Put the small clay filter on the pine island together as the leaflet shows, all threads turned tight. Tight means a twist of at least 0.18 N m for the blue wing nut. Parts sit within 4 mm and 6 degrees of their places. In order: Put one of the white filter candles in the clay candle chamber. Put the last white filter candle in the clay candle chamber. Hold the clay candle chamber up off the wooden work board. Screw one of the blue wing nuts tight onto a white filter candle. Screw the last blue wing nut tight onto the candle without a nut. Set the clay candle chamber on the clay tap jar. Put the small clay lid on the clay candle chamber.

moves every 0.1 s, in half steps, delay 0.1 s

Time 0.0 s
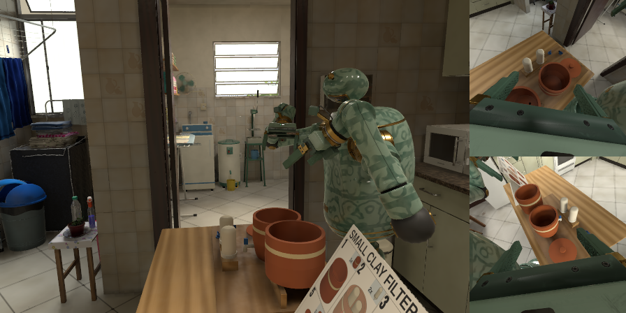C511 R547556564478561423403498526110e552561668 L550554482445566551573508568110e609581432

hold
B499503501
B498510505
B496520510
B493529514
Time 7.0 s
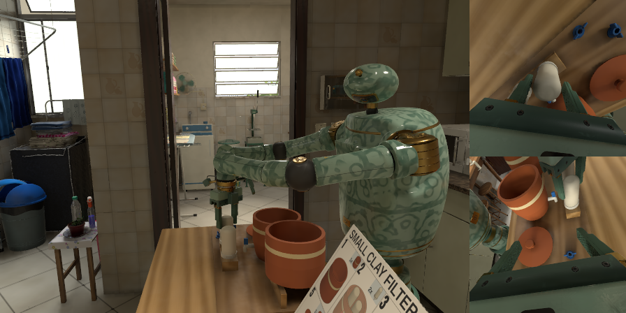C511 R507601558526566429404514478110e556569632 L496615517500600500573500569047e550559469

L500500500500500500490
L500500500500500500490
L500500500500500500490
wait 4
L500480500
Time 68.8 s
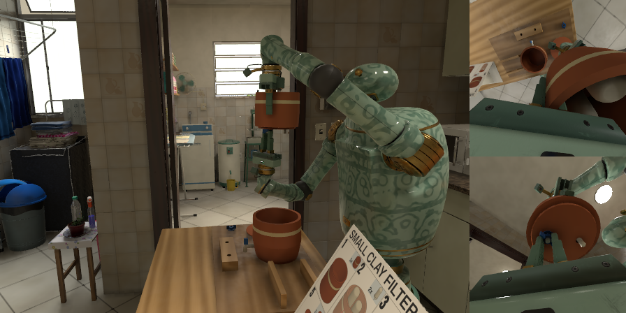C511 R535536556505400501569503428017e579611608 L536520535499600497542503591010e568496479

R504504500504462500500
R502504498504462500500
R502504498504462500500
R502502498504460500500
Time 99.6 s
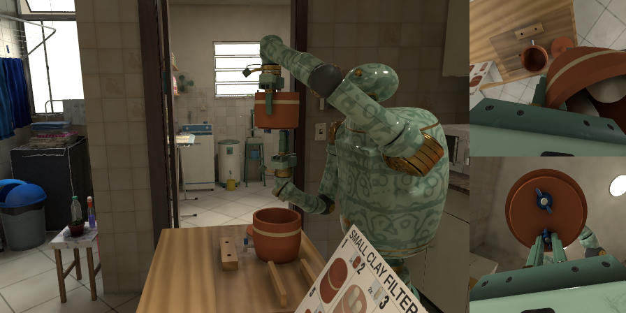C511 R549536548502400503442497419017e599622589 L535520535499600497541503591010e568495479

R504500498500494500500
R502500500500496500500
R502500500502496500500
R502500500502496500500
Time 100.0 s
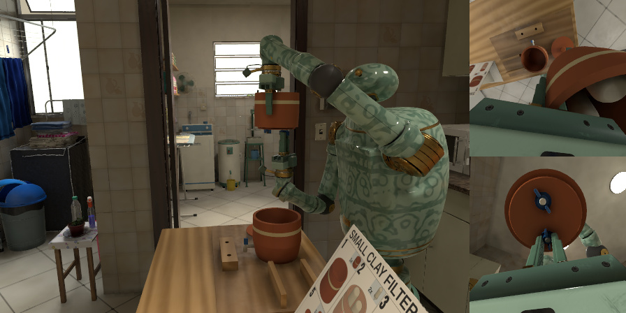C511 R550537548502400503445497417017e599622589 L535520535499600496541504591010e568495479

R504502498500496500500
R504502498500494500500
hold
R502502498500496500500
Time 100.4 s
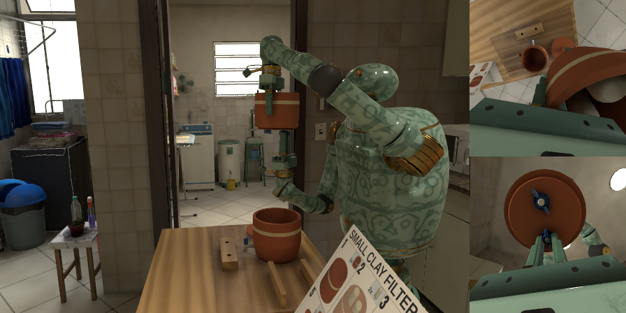C511 R550537548502400503448497415017e599622590 L536521535499600496541504591010e568496479

R502502498500494500500e495498512
R504502500e495498512
R504500500502496500500e497498506
hold
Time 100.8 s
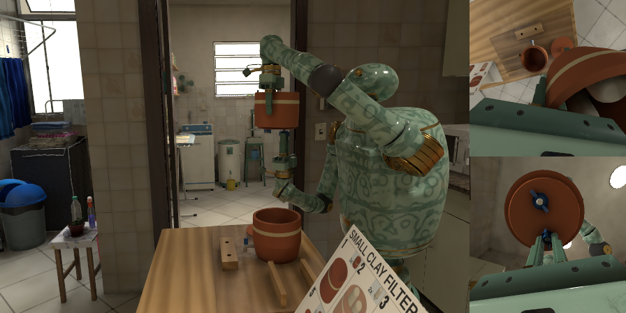C511 R550538548501400503450497413017e598621592 L535520535499600497541503591010e568495479

hold
R502500500498516500500
R502500500498528500500
R504498498500520500500
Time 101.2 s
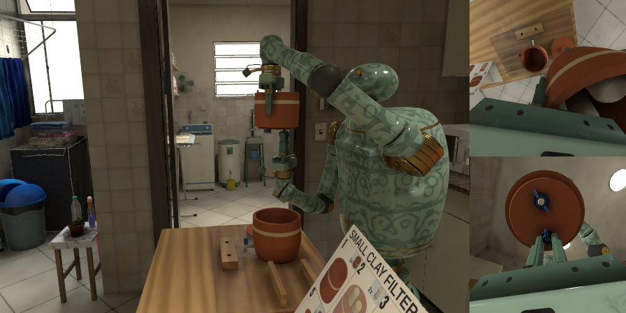C511 R549538548501400503445497417017e599621591 L535520535499600497541503591010e568495479

hold
hold
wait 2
R502494500
R502490500
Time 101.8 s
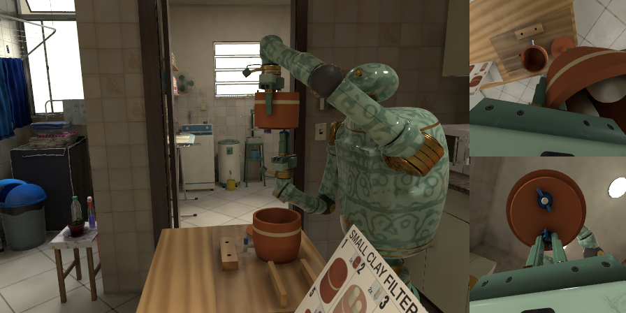C511 R550538548501400503440497420017e600622589 L535520535499600497541503591010e568495479

R504490500
R504492500
R502496500500498500500
R502498500500496500500
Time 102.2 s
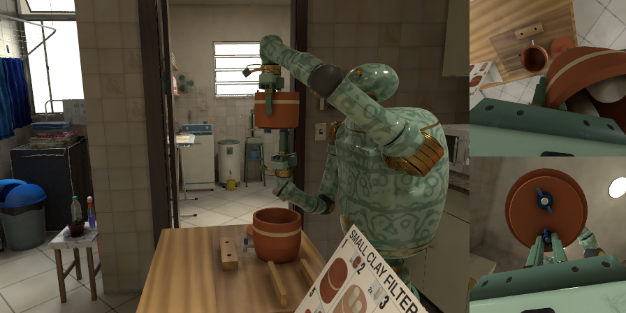C511 R550536548501400503440497420017e599622589 L536520535500600497541503591010e568495479

R504500498500496502500
R504500498500496502500
R502498500500496500500
R502498500500496500500
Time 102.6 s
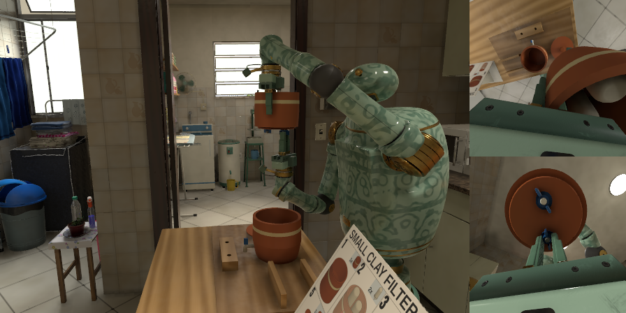C511 R550536548502400503442497418017e599621589 L535520535500600497541503591010e568495479

R504500498500494500500
hold
R502500500500496500500
R502500500500496500500
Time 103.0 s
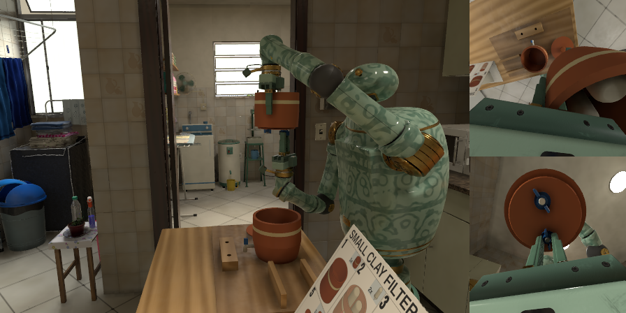C511 R550537548501400503445497416017e599621590 L535520535499600497541503591010e568495479

R502500500500496500500
R504500498502494500500
R504500498
R502500500500496502500
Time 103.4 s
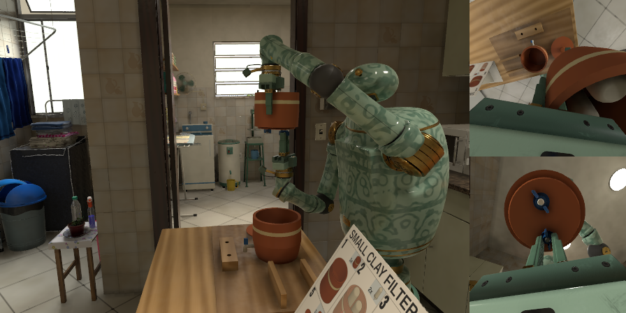C511 R550537548501400503449497414017e598621591 L535520535499600497541503591010e568495479

R502500500500496502500
R504500500500496500500
hold
hold
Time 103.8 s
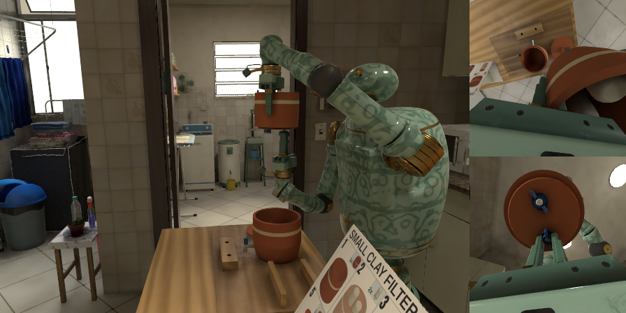C511 R550537548501400502451497413017e598621592 L535520535499600497541503591010e568495479

R502498498
hold
R502498500500502500500
R504498500500514500500
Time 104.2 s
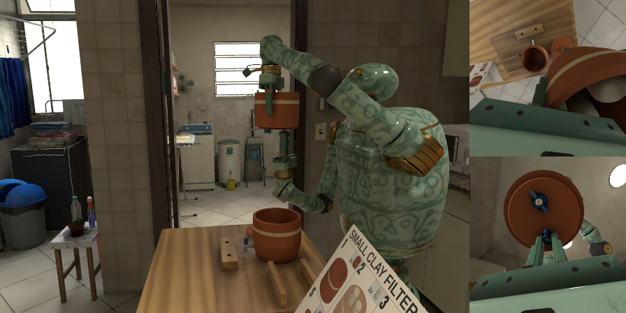C511 R549537548501400503451497413017e598621591 L535520535499600497541503591010e568495479

R504498498500526500500
R502498498500520500500
hold
hold
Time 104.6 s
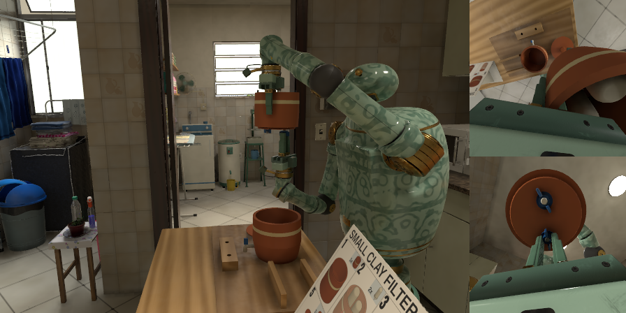C511 R550537548501400502440497420017e600622589 L536520535499600497541503591010e568495479

hold
hold
R504500500500496500500
R504500500500492500500
R504500500500490502500
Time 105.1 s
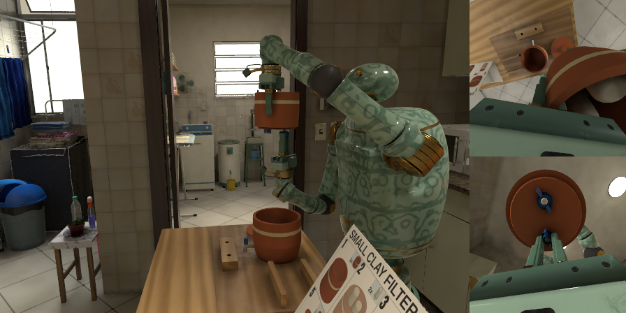C511 R550537548501400502441497419017e600622589 L536520535499600497541503591010e568495479

R502500498500490502500
R502500498500492500500
R504500500500492500500
R504500500500490500500
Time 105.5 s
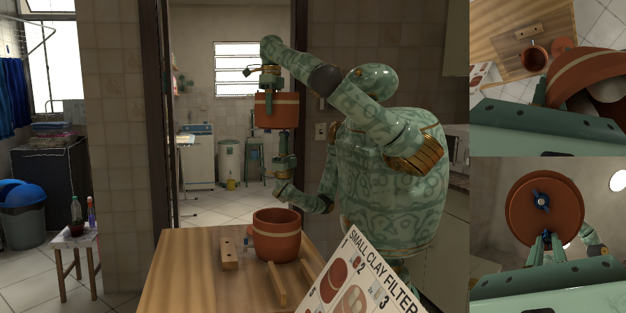C511 R549538548501400503447497415017e599621590 L535520535499600497541503591010e568495479

R502500500500492500500e491498511
R502498500500496500500
hold
R504498498
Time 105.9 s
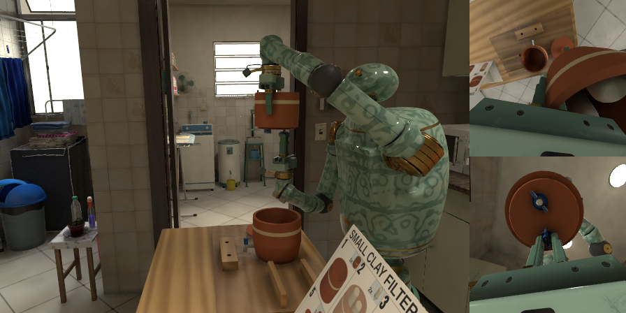C511 R549538548501400503452497413017e598621592 L535520535499600497541503591010e568495479

hold
hold
hold
R502498500500514500500
R502498500500528500500
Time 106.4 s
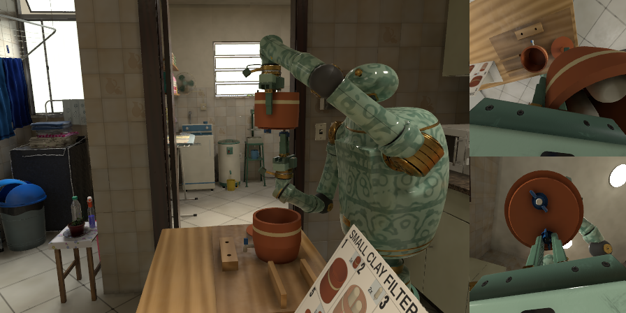C511 R550538548501400503450497413017e598621592 L535520535499600497541503591010e568495479

R504500498500520500500
hold
R502498500
hold
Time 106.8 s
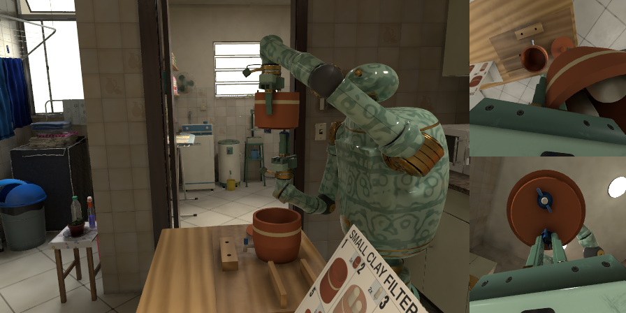C511 R550538548501400503440497420017e600622590 L536520535499600497541503591010e568495479

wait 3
R504498500
hold
hold
R504494500
R504488500
R504486500
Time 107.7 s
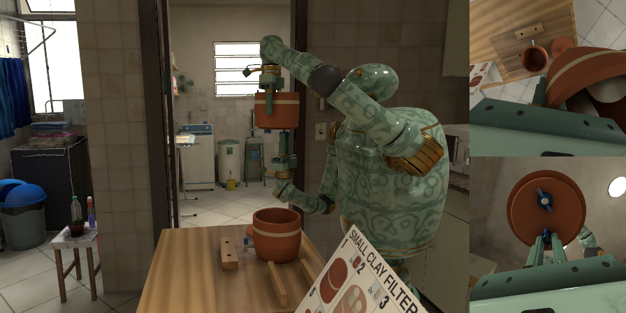C511 R550538548501400503441497420017e600622590 L535520535499600497541503591010e568495479

R502490498
hold
R502498500500498500500
R504498500500496502500
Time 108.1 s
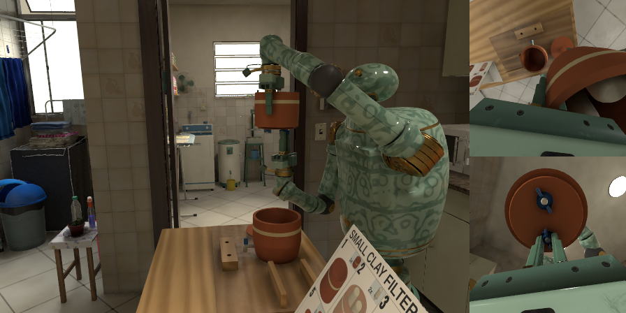C511 R550536548501400503441497420017e599622589 L536520535500600497541503591010e568495479

R504498500500494502500
R502500498500494500500
R502500498500496500500
R504500500500496500500
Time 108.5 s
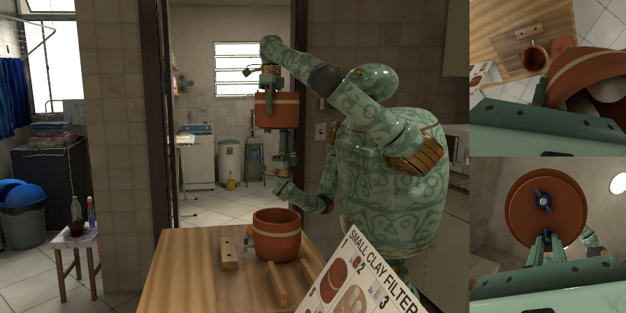C511 R550536548502400503444497417017e599622590 L536520535500600497541503591010e568495479

R504498500500496500500
R502498500500496500500
R502500498500496500500
R504500498500496500500
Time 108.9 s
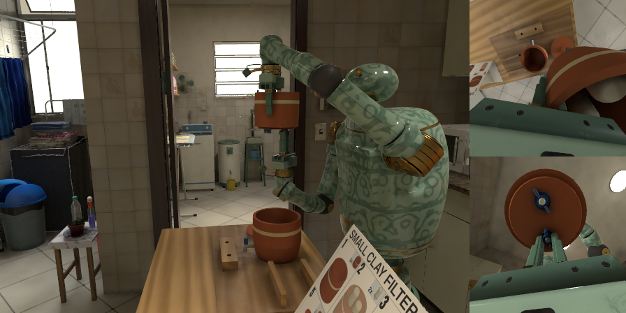C511 R550536548501400503446497416017e598621591 L536520535500600497541503591010e568495479

R504500500500494500500
hold
R502500498502496500500
R502502498502496500500
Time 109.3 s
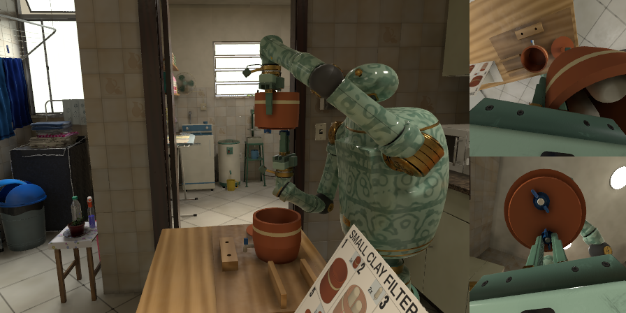C511 R550537548501400503449497414017e598621591 L536520535499600496541503591010e568495479

R502502498500496500500
hold
hold
hold
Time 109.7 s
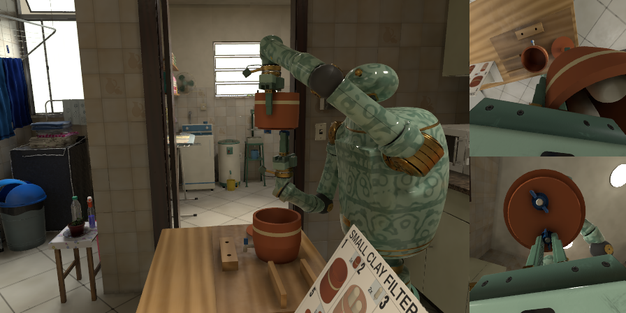C511 R550537548501400503452497413017e598621591 L535520535499600496541504591010e568495479

R504504500
R504506500
R502504500
hold
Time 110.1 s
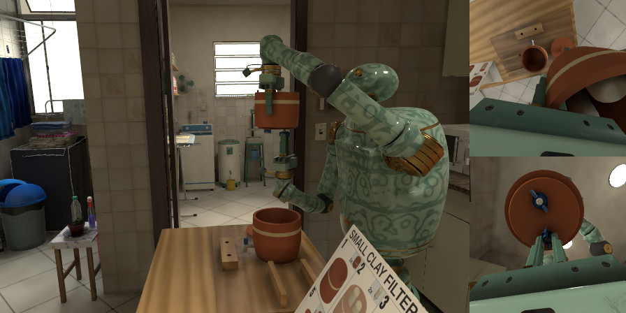C511 R550538548501400503452497412017e598621592 L536520535499600497541503591010e568495479

hold
hold
R504498498500474502500
R504500498500430502500
R502504500502402502500
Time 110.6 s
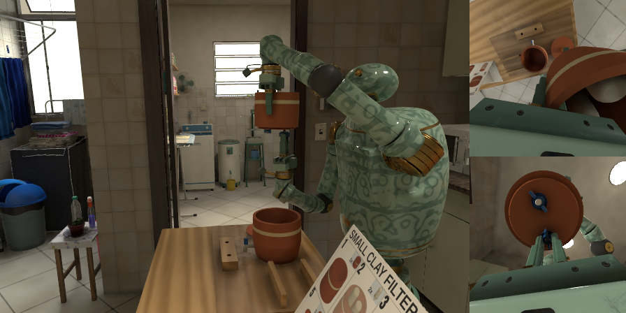C511 R550538548502400503459497409017e597621593 L536520535499600497541503591010e568495479

R504504500502394504500
R504502500502394504500
R502502500502392502500
R502504500502392502500
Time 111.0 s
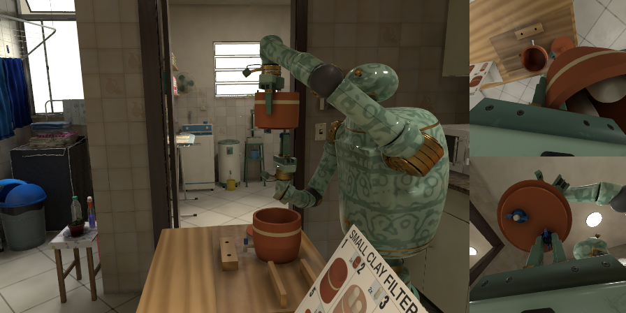C511 R550539548502400503535498406017e588616604 L535520535499600497541503591010e568495479

R504504500502394504500
R504502498502394504500
R502502498502394504500
R502502500502394504500
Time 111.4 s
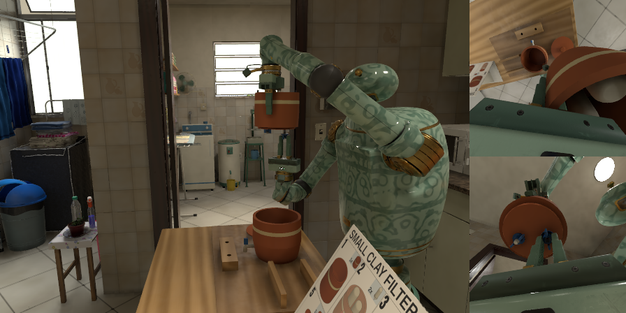C511 R550540548501400503593500463017e578609611 L535520535499600497541503591010e568495479

R504502500502392502500
R504502498502392502500
R504502498502392504500
R502502500502394504500
